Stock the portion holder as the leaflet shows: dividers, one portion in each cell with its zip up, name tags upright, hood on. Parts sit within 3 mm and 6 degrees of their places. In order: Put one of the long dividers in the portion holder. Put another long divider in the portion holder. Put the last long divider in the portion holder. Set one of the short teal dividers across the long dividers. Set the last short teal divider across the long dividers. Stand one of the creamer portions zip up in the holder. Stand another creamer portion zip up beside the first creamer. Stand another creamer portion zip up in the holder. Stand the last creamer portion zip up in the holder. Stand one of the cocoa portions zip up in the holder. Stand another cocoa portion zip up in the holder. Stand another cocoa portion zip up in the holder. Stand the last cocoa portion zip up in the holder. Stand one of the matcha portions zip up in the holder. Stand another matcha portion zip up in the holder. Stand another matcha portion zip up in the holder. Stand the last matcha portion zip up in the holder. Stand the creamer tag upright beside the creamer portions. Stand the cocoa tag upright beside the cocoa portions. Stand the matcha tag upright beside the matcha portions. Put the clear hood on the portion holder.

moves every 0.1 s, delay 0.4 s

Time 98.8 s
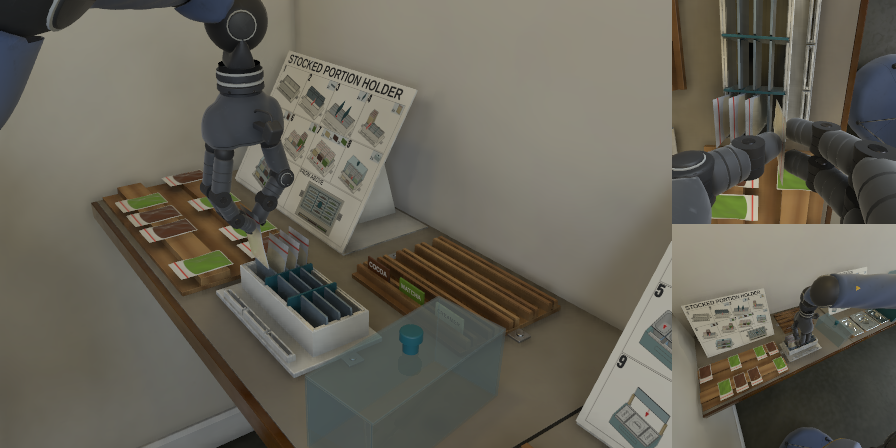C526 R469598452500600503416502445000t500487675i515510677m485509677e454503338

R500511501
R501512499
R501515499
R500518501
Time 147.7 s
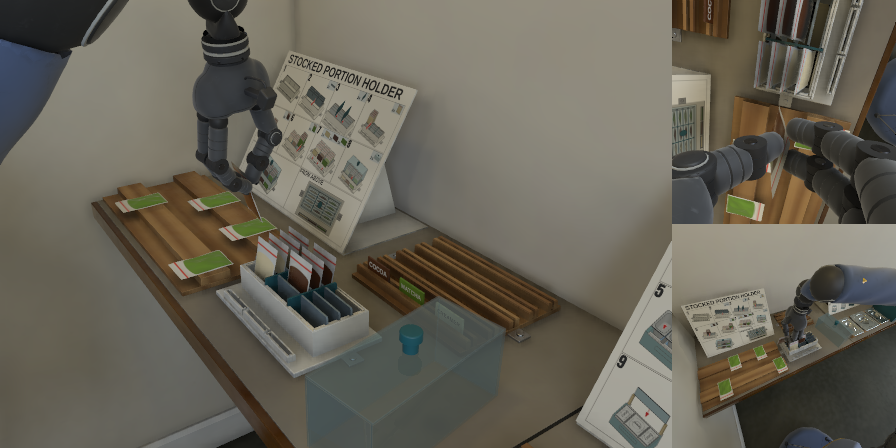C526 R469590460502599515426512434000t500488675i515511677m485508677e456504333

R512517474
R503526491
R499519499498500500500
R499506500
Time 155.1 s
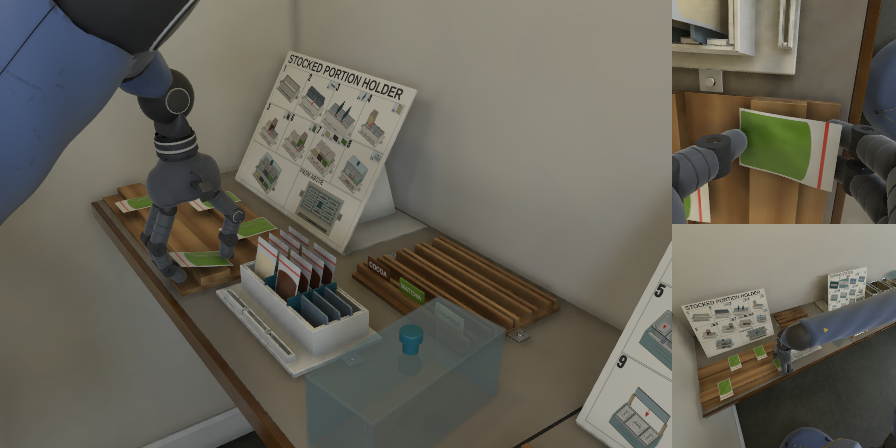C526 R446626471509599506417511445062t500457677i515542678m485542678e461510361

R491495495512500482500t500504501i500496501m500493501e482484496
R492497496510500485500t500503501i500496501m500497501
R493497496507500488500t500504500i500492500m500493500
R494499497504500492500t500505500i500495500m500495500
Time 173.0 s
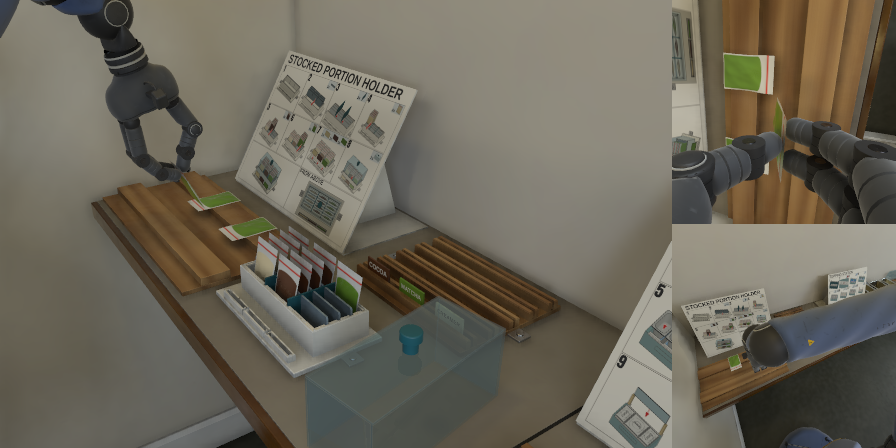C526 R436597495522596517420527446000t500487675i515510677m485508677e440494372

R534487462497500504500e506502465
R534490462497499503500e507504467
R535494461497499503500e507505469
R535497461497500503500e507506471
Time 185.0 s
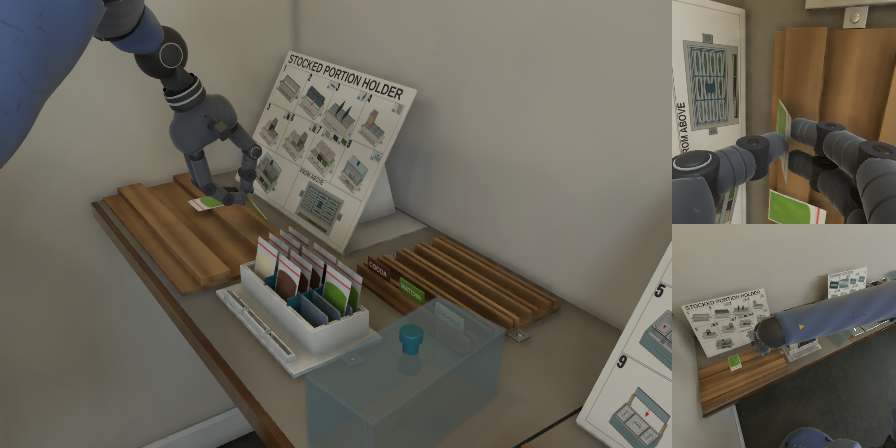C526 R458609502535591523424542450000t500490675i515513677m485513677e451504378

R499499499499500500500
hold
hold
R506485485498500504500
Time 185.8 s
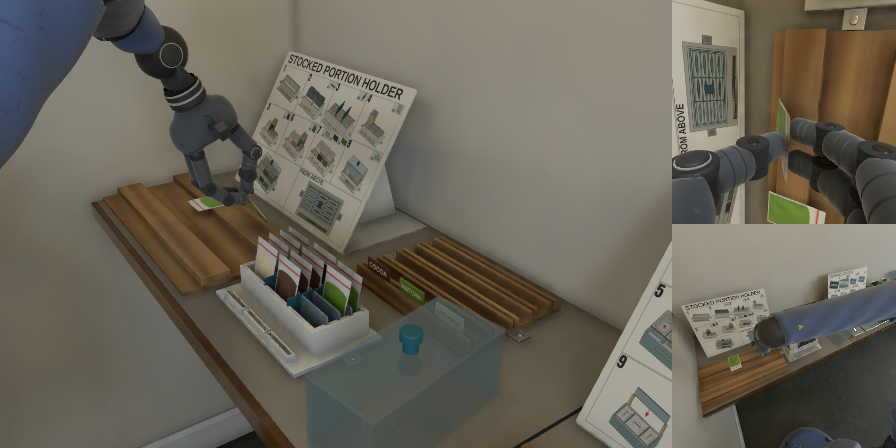C526 R459607499533592521423539449000t500490676i515512677m485513677e451503375

R518473462493501508500e484485475
R519482458495501507500e486487472
R519489455496500505500e497495468
R521496454497500504500e504502467
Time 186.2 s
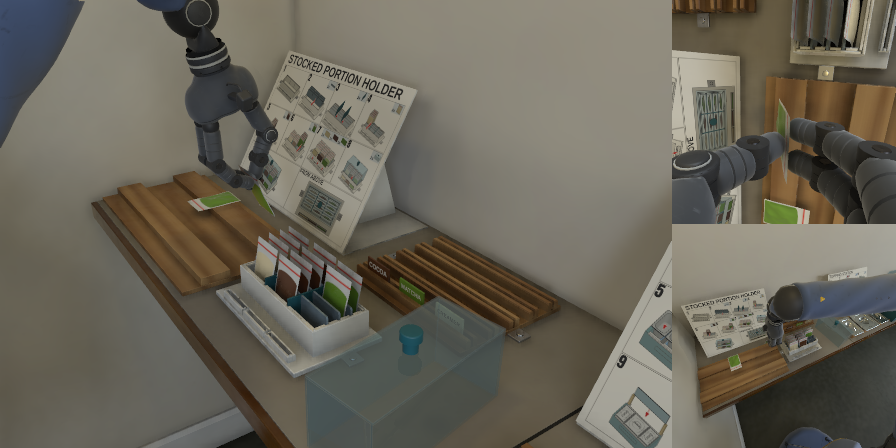C526 R466593483519597513419523446000t500490676i515512677m485513677e451500361

R521498455497500503500
R520498455497500503500
R519498454497500503500
R520497454496500503500e499502473
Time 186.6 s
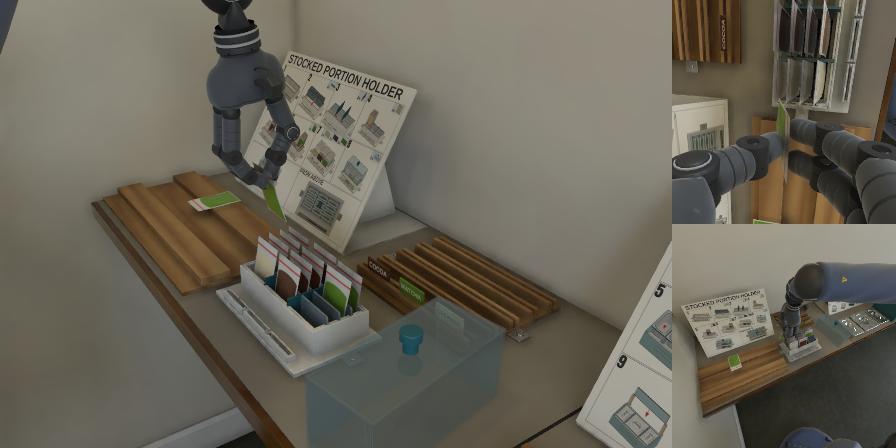C526 R475588464511599507417513446000t500490676i515512677m485513677e448497347

R520496455496500503500e496500477
R518499458497500503500e498502478
R517506462497501503500e502506480
R510518476e509510487
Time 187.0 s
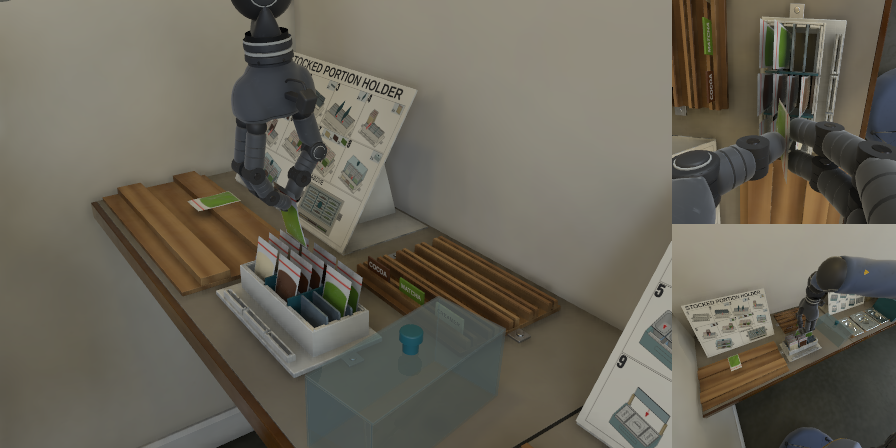C526 R485588443506600504417507445000t500490676i515512677m485513677e449499332

R503526492e513512494
R499519500
hold
hold
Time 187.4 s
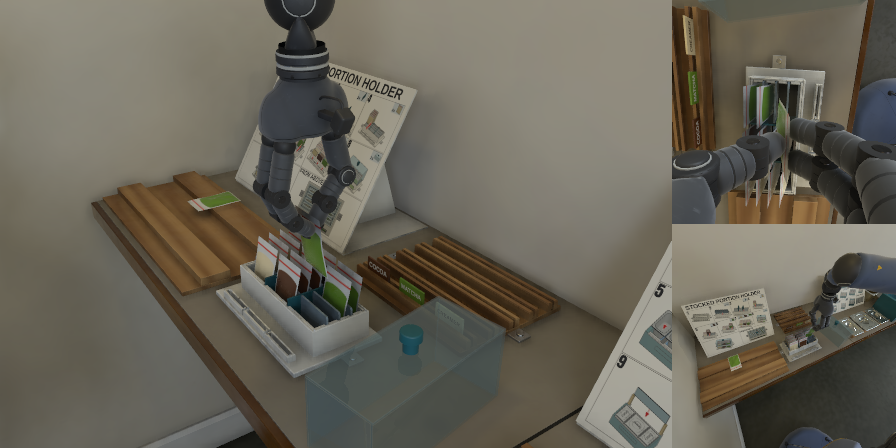C526 R492592428502600501416502446000t500490676i515512677m485513677e450501323

hold
R499499500
hold
R499502500
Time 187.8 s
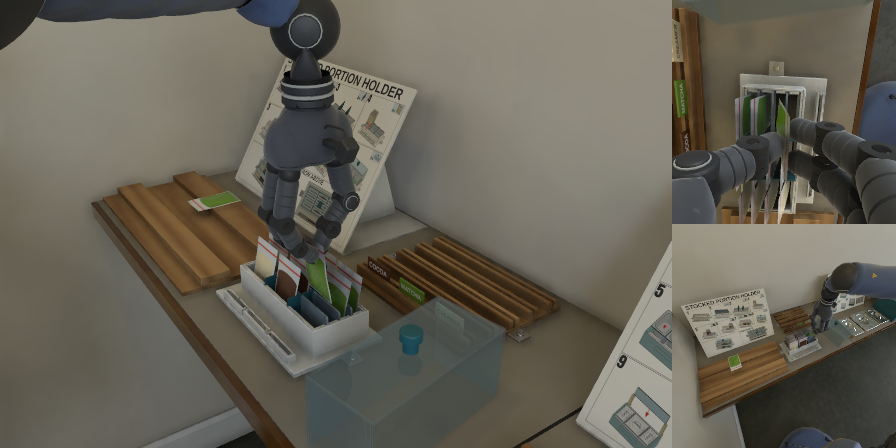C526 R492597428502600500416502446000t500490676i515512677m485513677e452503322

R500508499
R500513500499500500500
R499513501
R498513503
R499516502
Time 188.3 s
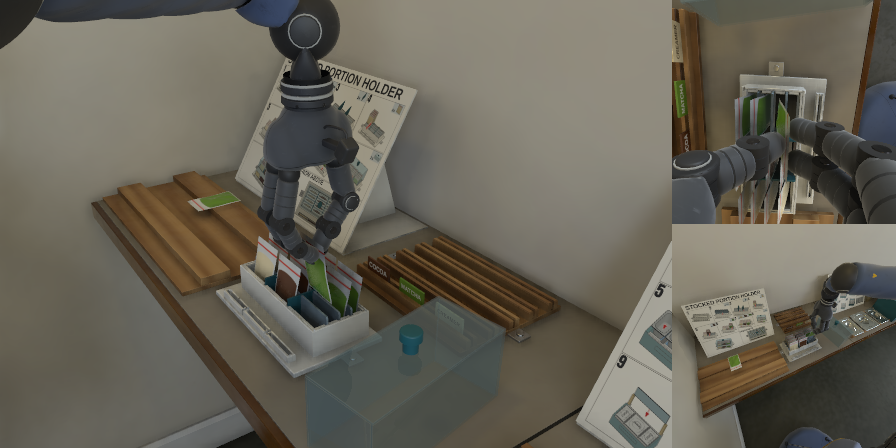C526 R492598427502600500416502446000t500490676i515512677m485513677e453504322

R500519501
R501520500e510510498
R500515501e507507498
R499506501
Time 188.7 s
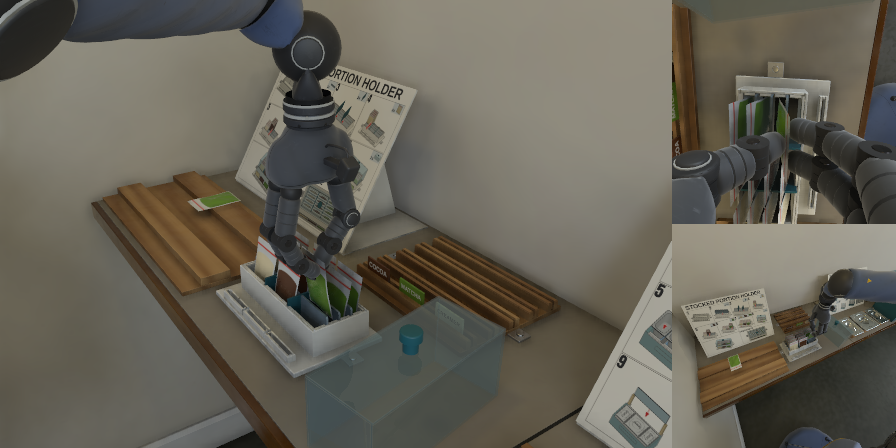C526 R492605428502600499416501446000t500490676i515512677m485513677e457507323

hold
R498499500
hold
Rt500503499i500498500m500498500
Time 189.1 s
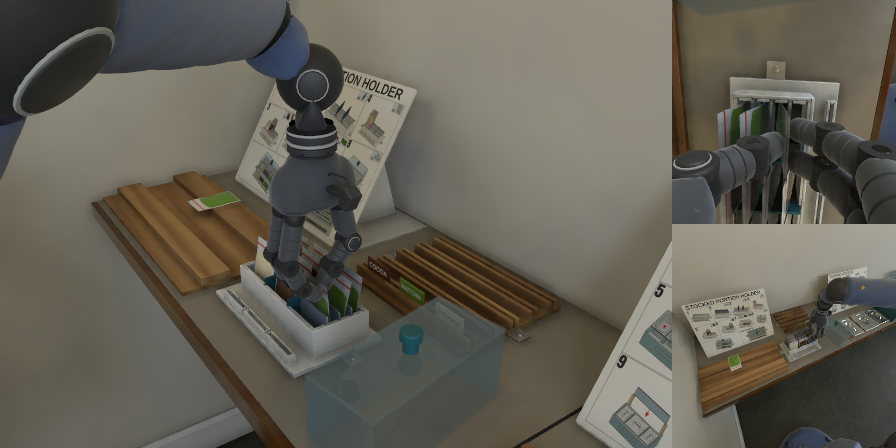C526 R493612428502600499416501446000t500490676i515512677m485513677e459509323

R498498500t500501500i500499500m500499500
R497495499504500494500t500498500i500502500m500502500
R497489498512499483500t500497500i500503500m500503500
R499486498516499478500e497516444
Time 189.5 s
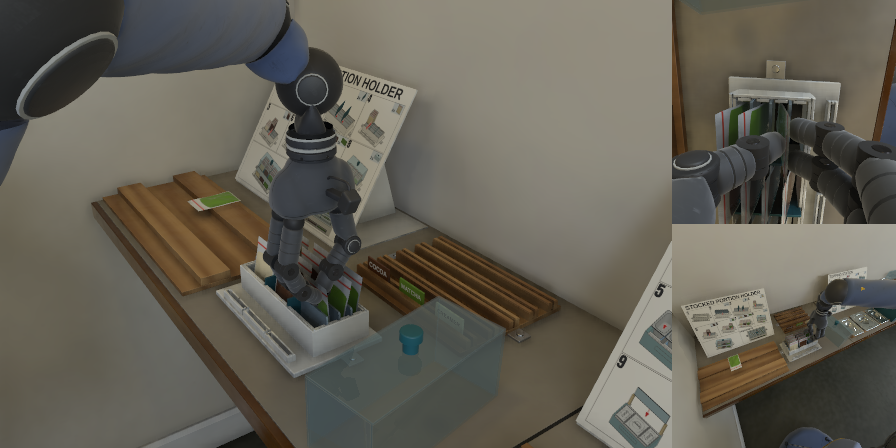C526 R493613428502600499416501446000t500490676i515512677m485513677e459510323

R503488502515499479500t500496500e506524456
R507494507510500485500t500496500e509520475
R506497506505500493500e505510490
R503497503t500498500i500501500m500501500
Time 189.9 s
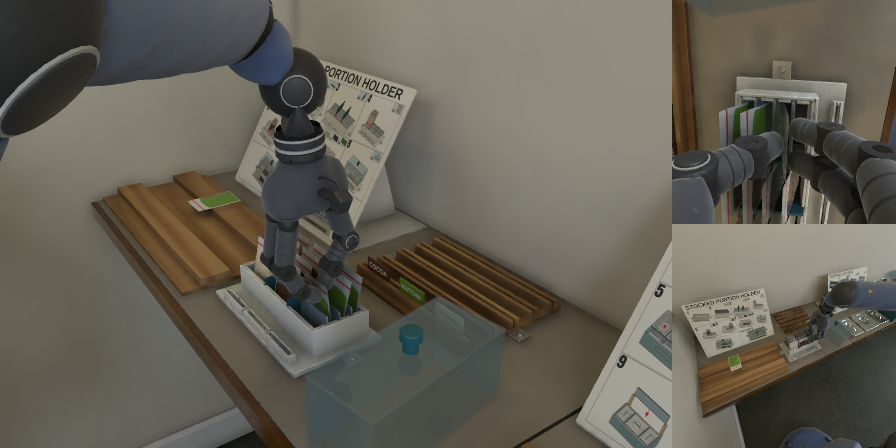C526 R493610428517598510418520446005t500487676i515514677m485515677e458512308

R500496501
R500492501497500504500t500499501i500501501
R501485501492500512500
R495483513491500514500t500490500i500509500m500509500
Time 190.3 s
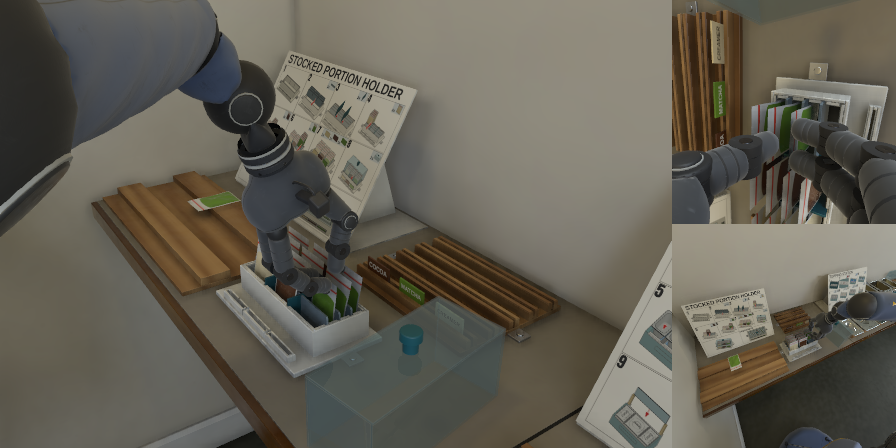C526 R496608430534592522424540450010t500483676i515516677m485516677e460517303

R484488531494500509500t500482500i500517500m500518501e500484544
R475494543496500505500t500475500i500525500m500525501e499485549
R472497546497500503500t500473500i500528500m500527500e500488549
R473499546498500503500m500520500e502492548
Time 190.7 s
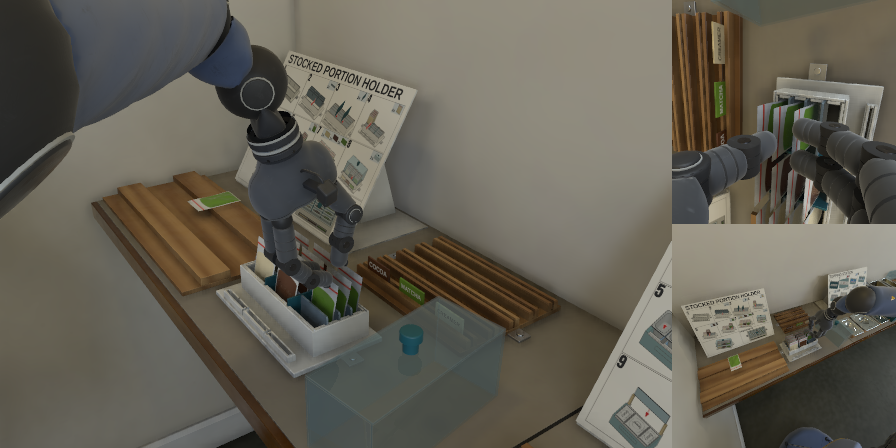C526 R496604430523596516420528447012t500482677i515517678m485517678e460513311

R474500546498500504500e502495547
R474502546498500504500i500505500e501497548
R474500546498500503500e499498547
R474500545499500503500t500499500e498499546
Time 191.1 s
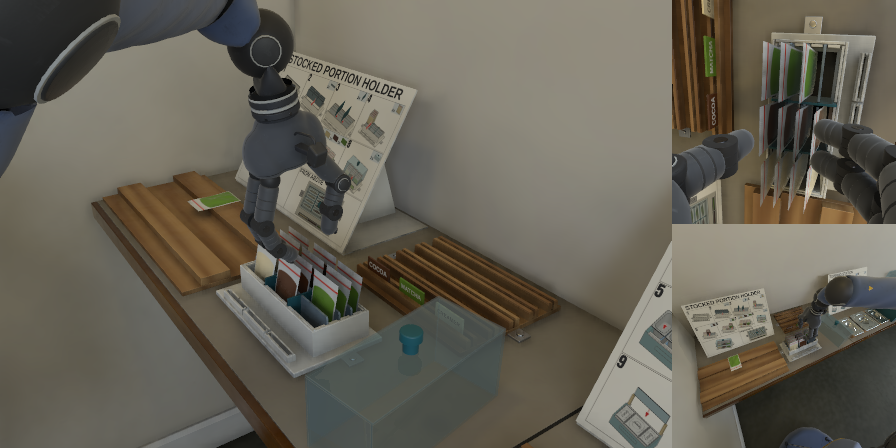C526 R486602448516598510418519446067t500454677i515544678m485543678e458507333

R475503544499500502500e498501544
R475506543500499502500e499504542
R476509542e499506540
R477510540500500501500e498507540
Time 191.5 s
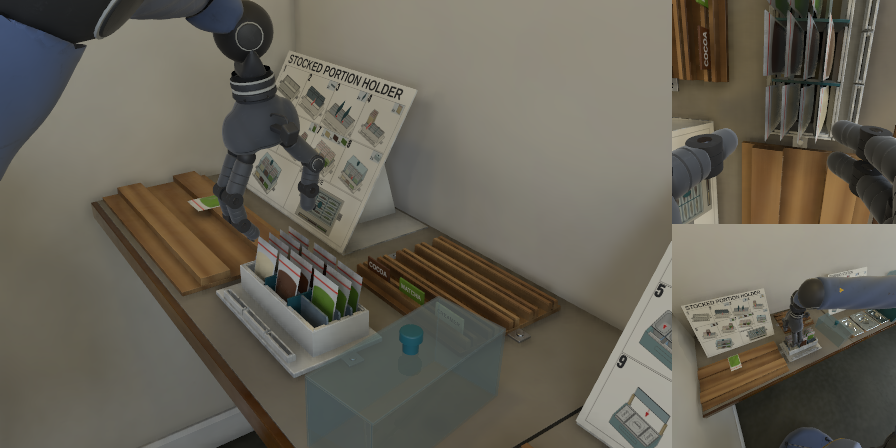C526 R475603468511599506417513445081t500448677i515551678m485551678e457505355

R476511540e497508541
R476511541e495508540
R476510541e494509540
R476510540500500501500e493510540
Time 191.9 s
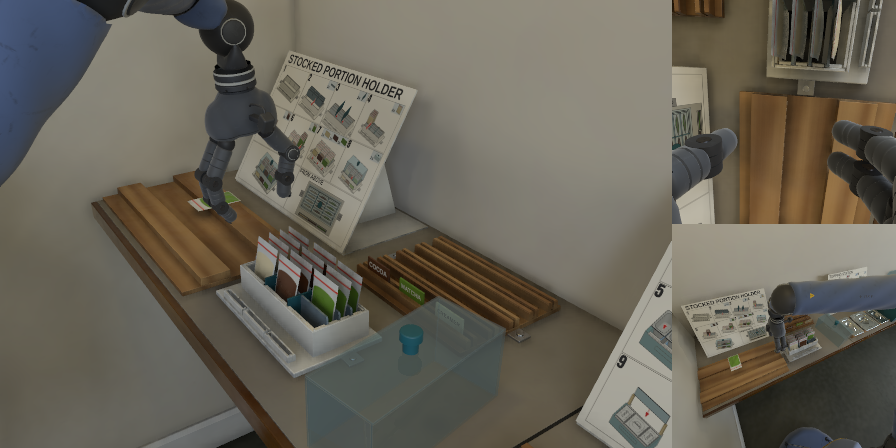C526 R464606487508600505417510445082t500447677i515551678m485551678e454506374

R477510540e491510541
R477511541e490511541
R476511541e488512541
R476510541500500501500e486513540
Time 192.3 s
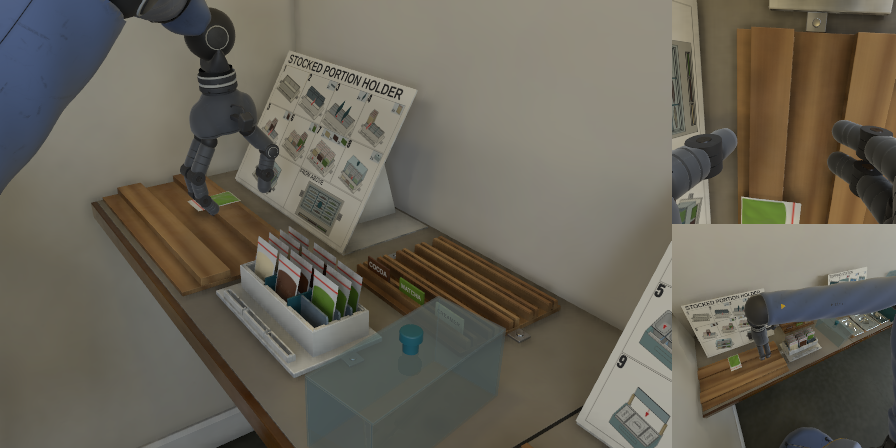C526 R454611504508600504417509445082t500447677i515551678m485551678e450509392

R476510540
R482508531
R490503515
hold
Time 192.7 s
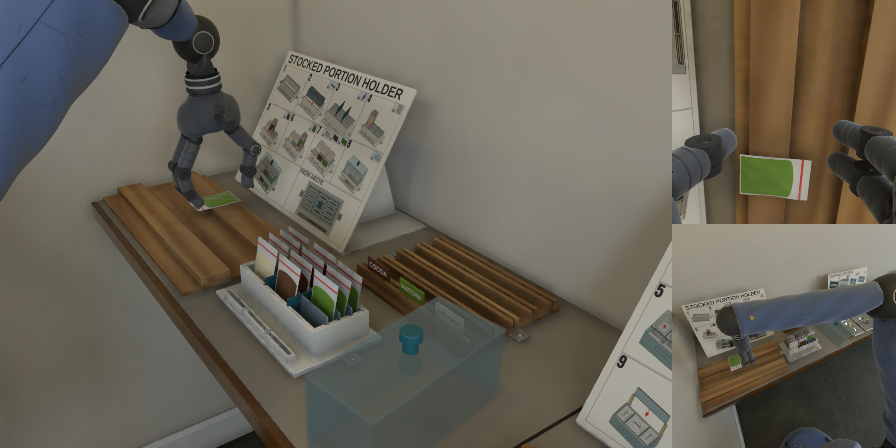C526 R444616522507600504417507445082t500447677i515551678m485551678e444513410

hold
R500499499
hold
R499501500
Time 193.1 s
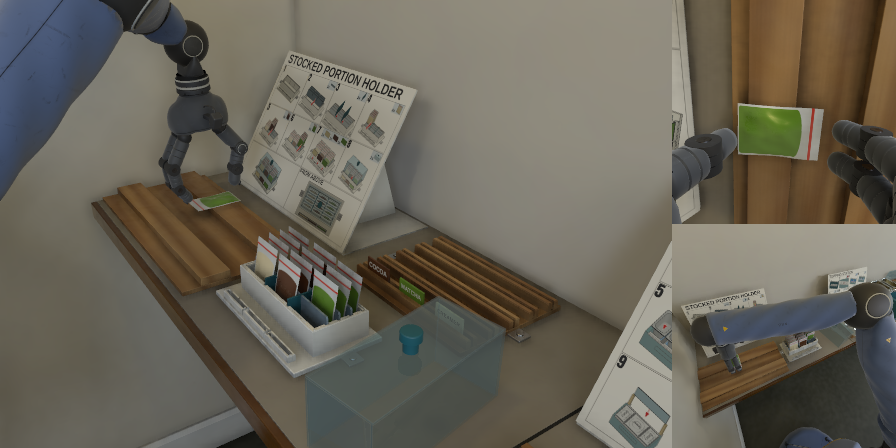C526 R438619533506600503417507445082t500447677i515551678m485551678e440516418

R499507500
R499513500
R499514500
R498511500
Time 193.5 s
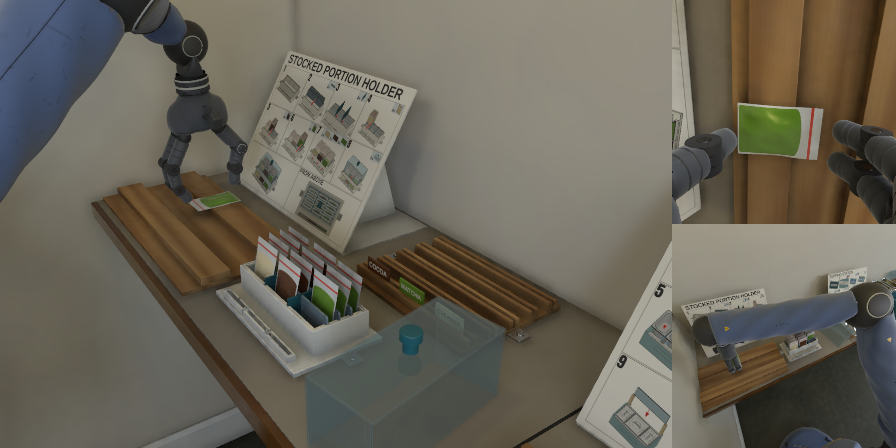C526 R438619532506600504417507445082t500447677i515551678m485551678e440516418

R499506500
R499503500t500501500i500499500
R500501500t500504500i500497500m500497500
R501500501t500506500i500496500m500496500
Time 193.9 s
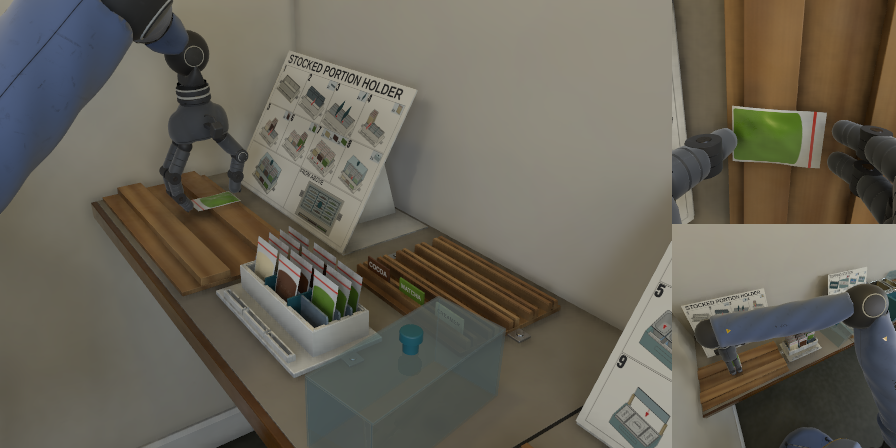C526 R438625533506600504417507445082t500447677i515551678m485551678e443519419

R501500502
R501500501t500506500i500496500m500496500
R501500501501500499500t500506499i500496499m500496499
R501499501t500506499i500496499m500496499
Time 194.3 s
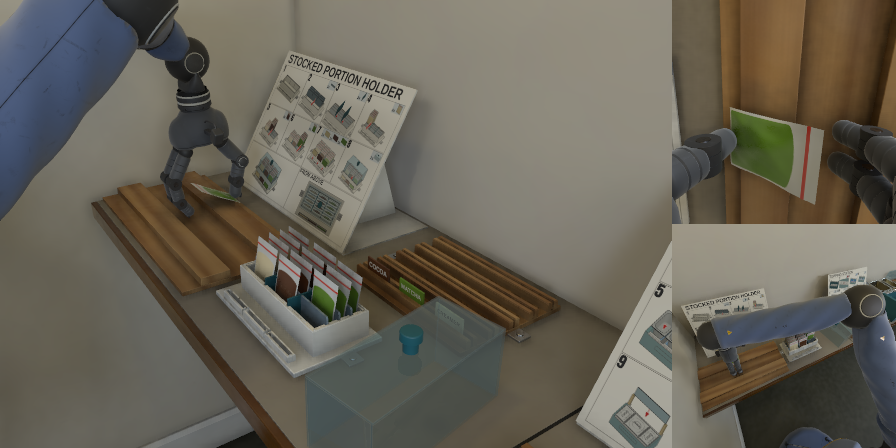C526 R438626533506600504417507445080t500448677i515550678m485550678e443519419

R500499501501500499500t500506500i500496500m500496500
R501499501501500498500t500506500i500496500m500496500
R501498501502500497500t500505500i500496500m500496500
R500497501503500495500t500505500i500496500m500496500
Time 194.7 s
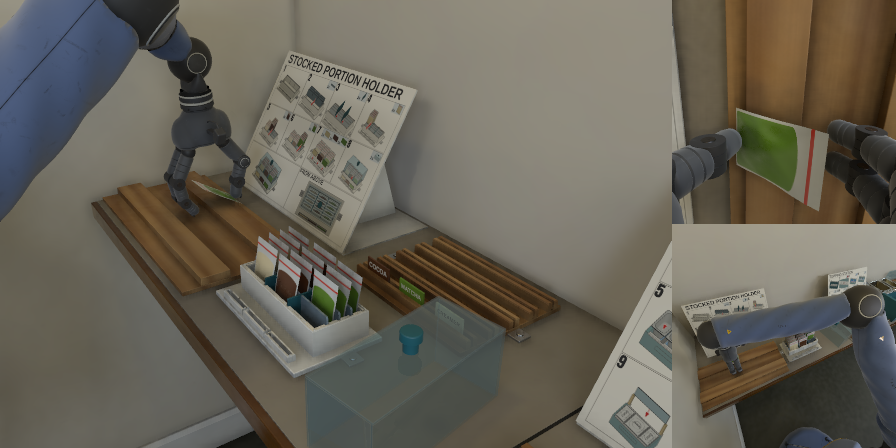C526 R439627533507600505417508445070t500453676i515545678m485545678e443520419

R496495498507500488500t500505500i500496500m500496500
R492493495511500482500t500505500i500496500m500495500e489480485
R490491494513500481500t500506499i500495499m500495499
R491493495512500482500t500504500i500494500m500495500
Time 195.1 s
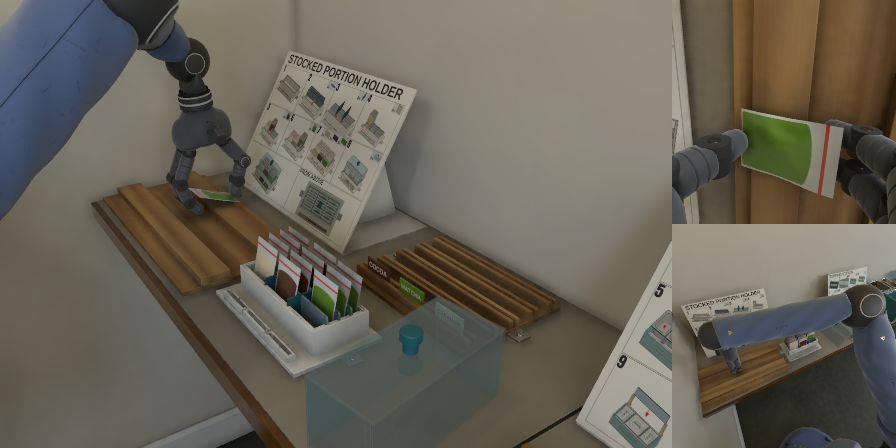C526 R440626534510599507417512445061t500458676i515541678m485541678e443518418

R493497496510500485500t500504501i500496501m500496501
R493498496508500487500t500503501i500493501m500493501
R494499497t500504500i500496500m500496500
R495500498501500497500t500505500i500495500m500494500
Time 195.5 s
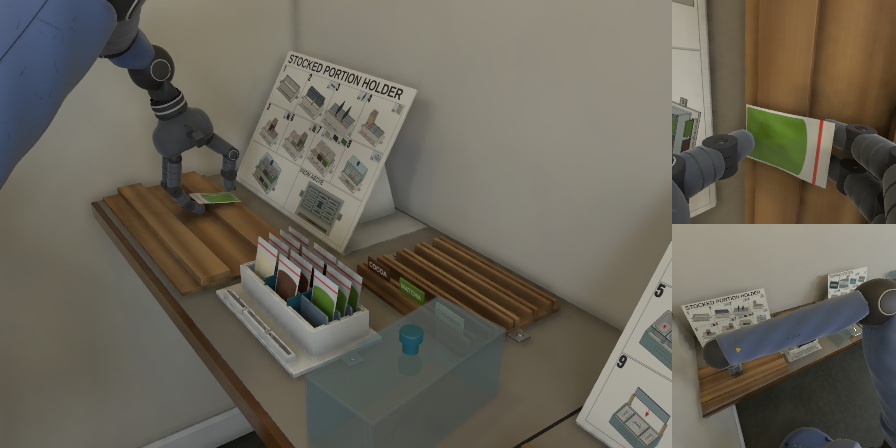C526 R438623533534591523424541450049t500464676i515536677m485536677e438510412

R497502498t500505500i500495500m500495500
R496502498500500500500t500505500i500491500m500495500
R496501499t500505500i500495500m500495500
R497500499t500505500i500495500m500495500
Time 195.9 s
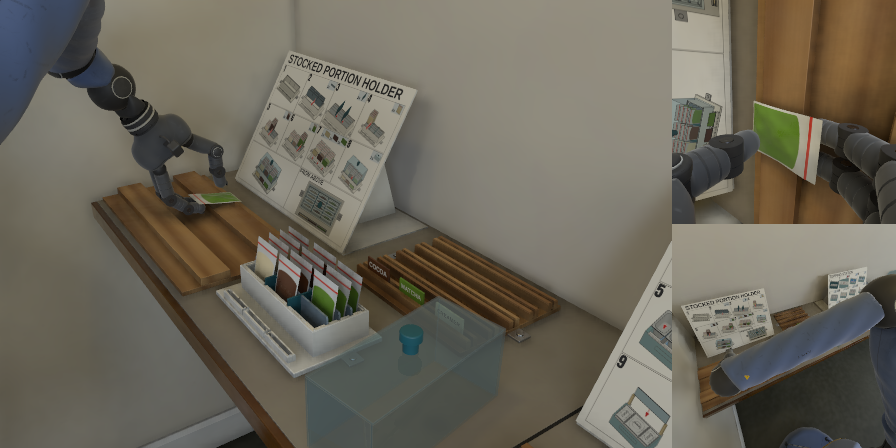C526 R436623531547583531431556454039t500468677i515530678m485530678e434507413

R497501498t500505500i500495500m500495500
R496501498t500505500i500495500m500495500
R496501499t500505500i500495500m500495500
R497500499t500505500i500495500m500495500
